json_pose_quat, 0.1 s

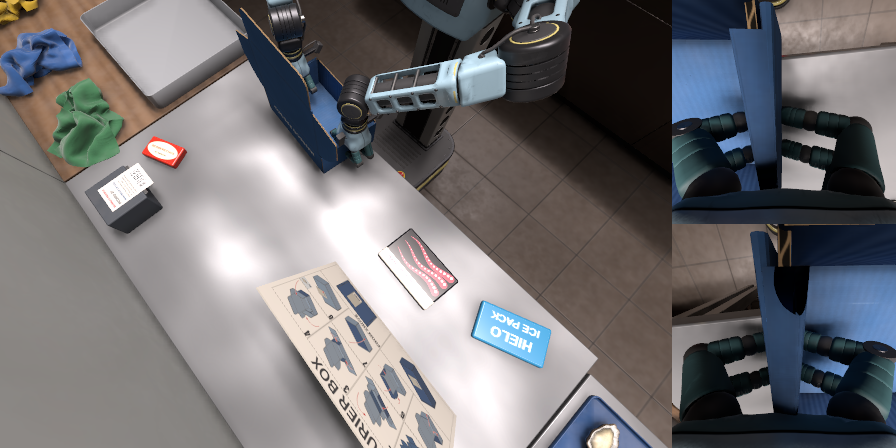R 445 -140 827, 0 0 -100, 11 99 0, 8, tips 19 -10 105, 19 15 105, -19 15 105, -19 -8 101. L 473 127 834, -1 0 -100, 10 99 -1, 3, tips 19 3 104, 19 -17 105, -19 -17 106, -19 2 103. Base. Camera 790 436 1577, -19 -24 -95, -74 67 -2
{"right": {"position": [0.445, -0.140, 0.827], "rotation": [0.001, -0.054, -0.999, 0.001], "gripper": 0.008, "thumb": [0.019, -0.010, 0.105], "index": [0.019, 0.015, 0.105], "middle": [-0.019, 0.015, 0.105], "ring": [-0.019, -0.008, 0.101]}, "left": {"position": [0.473, 0.127, 0.834], "rotation": [0.003, -0.050, -0.999, 0.003], "gripper": 0.003, "thumb": [0.019, 0.003, 0.104], "index": [0.019, -0.017, 0.105], "middle": [-0.019, -0.017, 0.106], "ring": [-0.019, 0.002, 0.103]}, "base": [0.000, 0.000, 0.000]}

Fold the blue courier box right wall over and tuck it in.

{"right": {"position": [0.448, -0.141, 0.824], "rotation": [0.001, -0.054, -0.999, 0.000], "gripper": 0.000, "thumb": [0.019, -0.008, 0.102], "index": [0.019, 0.009, 0.104], "middle": [-0.019, 0.008, 0.104], "ring": [-0.019, -0.002, 0.099]}, "left": {"position": [0.477, 0.125, 0.832], "rotation": [0.003, -0.051, -0.999, 0.003], "gripper": 0.000, "thumb": [0.019, -0.002, 0.101], "index": [0.019, -0.006, 0.098], "middle": [-0.019, -0.004, 0.097], "ring": [-0.019, -0.007, 0.097]}}
